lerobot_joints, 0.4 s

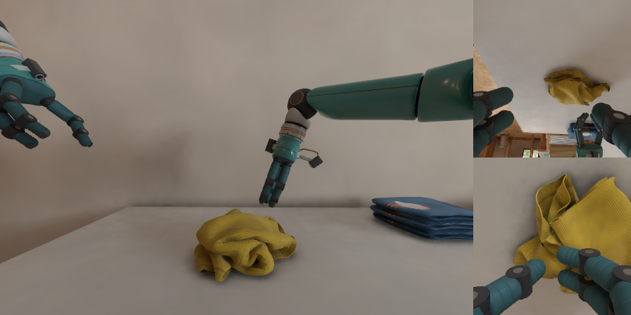R joints 104 44 -59 64 97 -85 -129, 634 -74 895, 0 35 -94, -99 15 6, 10, tips 0 -15 146, 12 12 146, -12 12 147. L joints 117 95 -84 89 -38 81 17, 503 292 1024, -2 -63 -78, 100 -3 0, 70, tips 0 45 146, 12 -42 147, -12 -42 147. Torso joints 392. Base. Head 0 0. Camera 187 0 990, 100 0 0, 0 -100 0
{"right_j1.pos": 103.6, "right_j2.pos": 44.4, "right_j3.pos": -59.0, "right_j4.pos": 64.5, "right_j5.pos": 96.9, "right_j6.pos": -84.7, "right_j7.pos": -128.9, "right_grip.pos": 8, "right_thumb_x.pos": 0.0, "right_thumb_y.pos": -14.5, "right_thumb_z.pos": 145.5, "right_index_x.pos": 11.5, "right_index_y.pos": 12.2, "right_index_z.pos": 146.3, "right_middle_x.pos": -11.5, "right_middle_y.pos": 12.3, "right_middle_z.pos": 146.7, "left_j1.pos": 117.1, "left_j2.pos": 95.0, "left_j3.pos": -84.0, "left_j4.pos": 89.3, "left_j5.pos": -37.9, "left_j6.pos": 81.0, "left_j7.pos": 17.1, "left_grip.pos": 55, "left_thumb_x.pos": 0.0, "left_thumb_y.pos": 44.6, "left_thumb_z.pos": 145.7, "left_index_x.pos": 11.5, "left_index_y.pos": -42.3, "left_index_z.pos": 146.8, "left_middle_x.pos": -11.5, "left_middle_y.pos": -42.3, "left_middle_z.pos": 146.8, "t1.pos": 391.7, "forward.pos": 0.0, "left.pos": 0.0, "turn_left.pos": 0.0, "pan.pos": 0.0, "tilt.pos": 0.0}

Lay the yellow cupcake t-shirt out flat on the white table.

{"right_j1.pos": 103.6, "right_j2.pos": 43.5, "right_j3.pos": -59.1, "right_j4.pos": 62.4, "right_j5.pos": 96.6, "right_j6.pos": -84.6, "right_j7.pos": -130.2, "right_grip.pos": 35, "right_thumb_x.pos": 0.0, "right_thumb_y.pos": -31.4, "right_thumb_z.pos": 145.5, "right_index_x.pos": 11.5, "right_index_y.pos": 30.1, "right_index_z.pos": 146.2, "right_middle_x.pos": -11.5, "right_middle_y.pos": 30.1, "right_middle_z.pos": 146.7, "left_j1.pos": 117.1, "left_j2.pos": 95.0, "left_j3.pos": -84.0, "left_j4.pos": 89.3, "left_j5.pos": -37.9, "left_j6.pos": 81.0, "left_j7.pos": 17.1, "left_grip.pos": 56, "left_thumb_x.pos": 0.0, "left_thumb_y.pos": 44.5, "left_thumb_z.pos": 145.7, "left_index_x.pos": 11.5, "left_index_y.pos": -42.8, "left_index_z.pos": 146.8, "left_middle_x.pos": -11.5, "left_middle_y.pos": -42.8, "left_middle_z.pos": 146.8, "t1.pos": 391.7, "forward.pos": 0.0, "left.pos": 0.1, "turn_left.pos": 0.0, "pan.pos": 0.0, "tilt.pos": 0.1}
